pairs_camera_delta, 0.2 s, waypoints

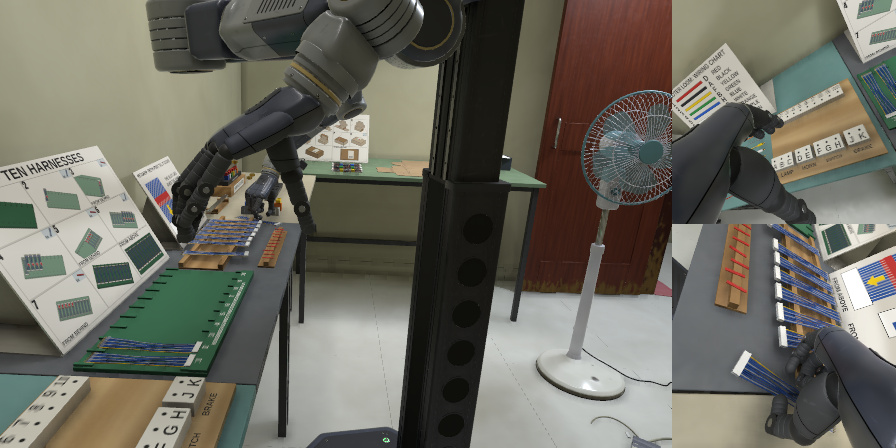R -225 -15 1441, -5 96 28, -44 24 -87, 16, tips 17 25 106, 17 68 108, 6 44 74, -10 40 66, -21 39 60. L -87 0 466, -4 96 28, 98 -1 19, 96, tips 15 12 123, 21 -106 124, 4 -106 125, -13 -107 122, -28 -104 102. Base. Camera 411, 4 -96 -28

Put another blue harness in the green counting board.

R: position x=+0 y=+0 z=+0 rotation rx=+0.1 ry=+0.0 rz=-0.1 thumb thumb_x=+0 thumb_y=+1 thumb_z=+0 index index_x=+0 index_y=-1 index_z=+0 middle middle_x=+0 middle_y=+0 middle_z=+0 ring ring_x=+0 ring_y=+0 ring_z=+0 little little_x=+0 little_y=+0 little_z=+0 | L: position x=+0 y=+0 z=+0 | base forward=+0 left=+0 turn_left=+0.0
